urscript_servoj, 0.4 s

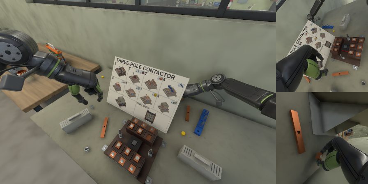R joints 83 45 -99 63 137 -56 -118, 598 -239 31, 45 13 -88, -28 96 0, 10, tips 15 29 124, 15 62 125, 7 44 67, -9 40 59, -21 40 54. L joints 101 74 -73 128 115 -73 -10, 338 198 252, 1 0 -100, -39 92 0, 18, tips 15 -24 125, 15 -70 126, 7 -43 74, -10 -40 66, -21 -39 59. Torso joints 412. Base. Camera 106 8 535, 71 7 -70, 9 -100 0
servoj([1.4435, 0.7927, -1.7281, 1.1066, 2.3972, -0.9696, -2.0585]) # right
rq_move(229) # right
set_thumb([0.015, 0.029, 0.124]) # right
set_index([0.015, 0.062, 0.125]) # right
set_middle([0.007, 0.044, 0.067]) # right
set_ring([-0.009, 0.040, 0.059]) # right
set_little([-0.021, 0.040, 0.054]) # right
servoj([1.7552, 1.2945, -1.2772, 2.2261, 2.0130, -1.2690, -0.1763]) # left
rq_move(206) # left
set_thumb([0.015, -0.024, 0.125]) # left
set_index([0.015, -0.070, 0.126]) # left
set_middle([0.007, -0.043, 0.074]) # left
set_ring([-0.010, -0.040, 0.066]) # left
set_little([-0.021, -0.039, 0.059]) # left
set_torso([0.412])
set_base([0.000, 0.000, 0.0000])

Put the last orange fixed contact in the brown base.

servoj([1.5561, 1.0412, -1.7547, 1.5183, 2.3480, -1.0259, -2.0183]) # right
rq_move(255) # right
set_thumb([0.016, 0.041, 0.121]) # right
set_index([0.017, 0.050, 0.122]) # right
set_middle([0.007, 0.044, 0.064]) # right
set_ring([-0.010, 0.041, 0.057]) # right
set_little([-0.021, 0.041, 0.052]) # right
servoj([1.7527, 1.2957, -1.2787, 2.2269, 2.0109, -1.2666, -0.1779]) # left
set_little([-0.021, -0.039, 0.060]) # left
set_torso([0.413])
set_base([0.000, 0.000, 0.0002])
